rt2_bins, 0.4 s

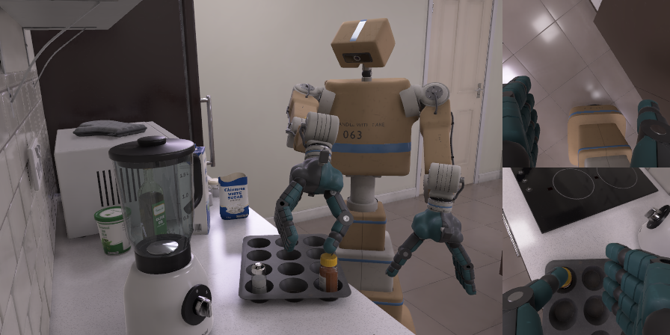R 885 -152 1040, 64 -5 -77, 11 -98 15, 56, tips 0 -43 181, 43 39 183, 14 39 183, -14 39 183, -43 39 183. L 610 148 828, 12 -9 -99, 1 -100 9, 156, tips 0 97 180, 43 -93 183, 14 -93 183, -14 -93 183, -43 -93 183. Camera 1676 -93 1409, -94 -21 -26, -21 98 -4

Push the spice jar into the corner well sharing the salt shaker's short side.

0 126 125 123 128 128 128 164 128 128 128 128 128 128 128 128 128 128 128 128 128 128 128 128 128 128 128 128 128 0 128 128 128 128 128 128 128 128 128 128 128 128 128 128 128
